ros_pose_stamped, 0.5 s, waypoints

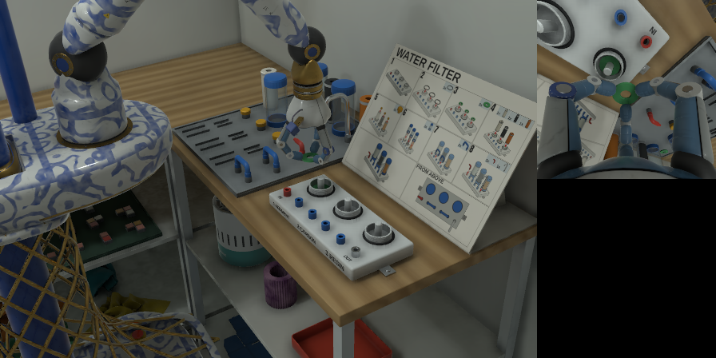R 454 -225 94, 0 1 -100, -17 99 1, 31, tips 0 -24 132, 19 11 132, -22 11 132. Base. Camera -135 -1278 782, 36 77 -52, 89 -45 -6
pose: {position: {x: 0.4542, y: -0.2246, z: 0.0945}, orientation: {x: -0.085, y: 0.996, z: 0.005, w: 0.002}}
gripper: {position: 0.0314}
thumb: {thumb_x: 0.0000, thumb_y: -0.0245, thumb_z: 0.1321}
index: {index_x: 0.0191, index_y: 0.0110, index_z: 0.1325}
middle: {middle_x: -0.0217, middle_y: 0.0115, middle_z: 0.1323}
base: {forward: 0.0000, left: 0.0000, turn_left: 0.000}

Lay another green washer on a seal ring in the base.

pose: {position: {x: 0.4625, y: -0.3389, z: 0.0849}, orientation: {x: -0.025, y: 1.000, z: 0.000, w: 0.002}}
gripper: {position: 0.0167}
thumb: {thumb_x: 0.0000, thumb_y: -0.0216, thumb_z: 0.1307}
index: {index_x: 0.0167, index_y: 0.0085, index_z: 0.1310}
middle: {middle_x: -0.0177, middle_y: 0.0084, middle_z: 0.1303}
